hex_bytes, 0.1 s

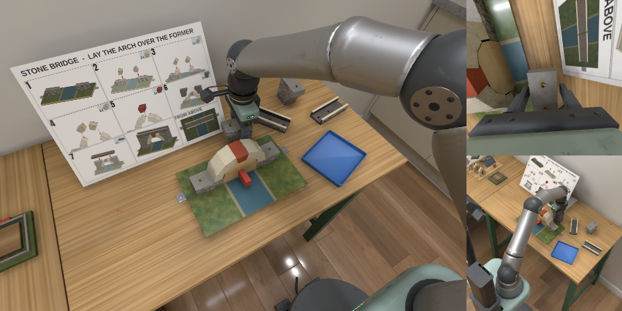R 36 542 463, 0 100 1, -37 0 93, 62. Camera 598, 3 82 56, 100 -3 0

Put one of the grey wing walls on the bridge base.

800801812800800800703
